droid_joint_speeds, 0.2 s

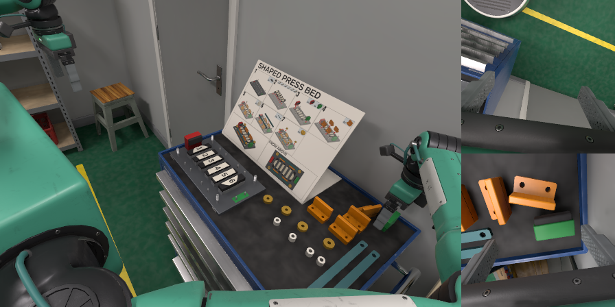R joints 91 48 -94 67 -88 87 -59, 709 -426 66, -1 0 -100, 98 -20 -1, 109. L joints 27 107 6 137 125 -100 47, 297 379 276, 0 0 -100, 0 100 0, 110. Torso joints 694. Base. Camera 108 -388 593, 58 50 -64, 69 -73 5

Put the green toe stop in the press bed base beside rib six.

[-0.03, 0.00, 0.00, -0.01, -0.01, -0.03, 0.00, 0.01, 0.00, 0.00, 0.00, 0.00, 0.00, 0.00, 0.00, 0.00, -0.001, 0.000, 0.000, 0.00]
